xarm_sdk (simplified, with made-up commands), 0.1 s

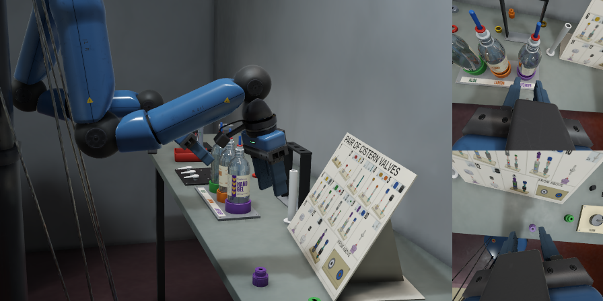R 460 -272 1031, 24 4 -97, 26 -97 2, 46. L 422 168 987, 71 -5 -71, -7 -100 -1, 30. Base. Camera 49 -1404 1383, 26 94 -23, 97 -26 2
right.set_servo_cartesian([459.9, -272.2, 1030.5, 178.6, -13.8, 15.2])
right.set_gripper_position(419)
left.set_servo_cartesian([422.5, 168.3, 987.0, -179.6, -45.0, -4.2])
left.set_gripper_position(270)
base.move(0.0, 0.0, 0.0)

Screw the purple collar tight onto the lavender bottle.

right.set_servo_cartesian([447.8, -282.1, 988.4, 178.6, -9.5, 22.7])
left.set_servo_cartesian([422.7, 169.1, 986.7, -179.6, -45.0, -4.2])
base.move(0.0, -0.1, 0.0)
